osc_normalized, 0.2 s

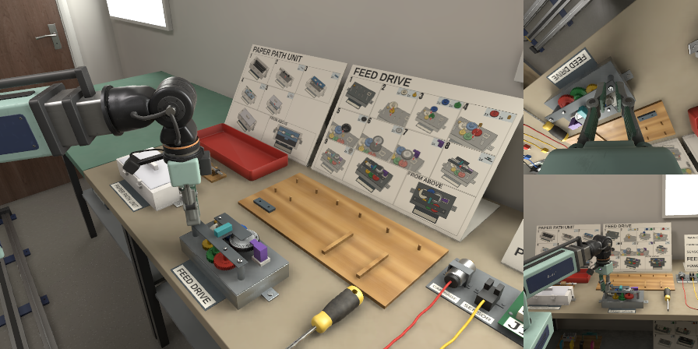R 460 -294 90, 0 0 -100, 51 86 0, 16. Base. Camera 203 -847 512, 54 68 -50, 77 -63 -4

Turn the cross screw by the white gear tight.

[0.000, 0.000, 0.000, 0.001, -0.001, 0.648, 0.67, 0.000, 0.000, 0.000]
